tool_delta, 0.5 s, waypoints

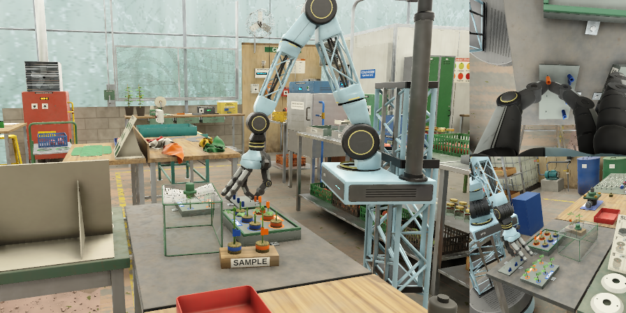R 75 402 1522, -4 100 -2, -95 -4 -30, 0, tips 0 -11 176, 30 115 165, 0 10 177, -30 115 165. Base. Camera 451, 0 16 99, 100 1 0

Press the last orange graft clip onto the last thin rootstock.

R584514442498500500500t500513494i500502498m500485493r500502498 B500500500
